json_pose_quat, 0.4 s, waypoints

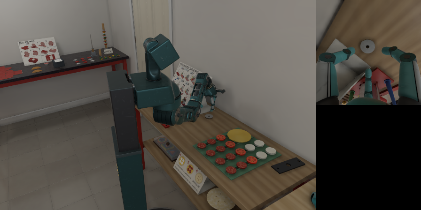R 493 434 89, 2 1 -100, -88 -48 -2, 76, tips 0 -46 152, 40 23 152, -40 23 153. Base. Camera -172 -958 906, 19 87 -46, 97 -24 -5
{"arm": {"position": [0.493, 0.434, 0.089], "rotation": [0.010, -0.859, 0.512, -0.007], "gripper": 0.076, "thumb": [0.000, -0.046, 0.152], "index": [0.040, 0.023, 0.152], "middle": [-0.040, 0.023, 0.153]}, "base": [0.000, 0.000, 0.000]}

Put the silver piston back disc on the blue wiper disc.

{"arm": {"position": [0.500, 0.435, 0.014], "rotation": [0.000, -0.867, 0.498, -0.001], "index": [0.040, 0.024, 0.152]}}
